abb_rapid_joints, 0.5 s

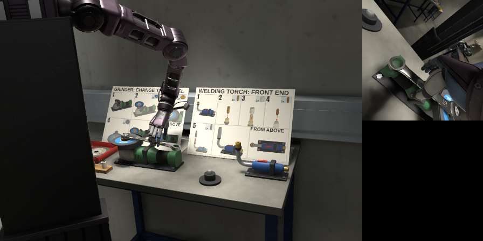R joints 36 67 -85 68 -62 69 19, 261 -386 104, 9 12 -99, -78 62 0, 60, tips 13 4 105, 17 76 106, 3 78 105, -10 79 102, -23 73 92. Torso joints 941. Base. Camera -940 -122 550, 92 -27 -29, -30 -95 -7
MoveAbsJ [35.6,66.7,-84.6,68.2,-62.5,69.4,19.0], vmax, fine, tool0;
g_MoveTo 60.3;
Set_thumb [12.8,4.2,104.6];
Set_index [17.1,76.0,105.5];
Set_middle [3.1,78.2,105.3];
Set_ring [-10.2,79.0,102.4];
Set_little [-22.7,72.7,92.4];
Set_torso [940.6];
Set_base [0.0,0.0,0.0];

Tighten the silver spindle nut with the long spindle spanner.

MoveAbsJ [34.1,62.5,-84.5,61.7,-61.9,69.0,16.2], vmax, fine, tool0;
g_MoveTo 20.9;
Set_thumb [12.7,24.5,104.7];
Set_index [17.9,54.5,105.4];
Set_middle [3.1,55.3,105.4];
Set_ring [-10.2,57.2,102.2];
Set_little [-22.6,52.4,91.8];
Set_base [0.1,0.0,0.0];
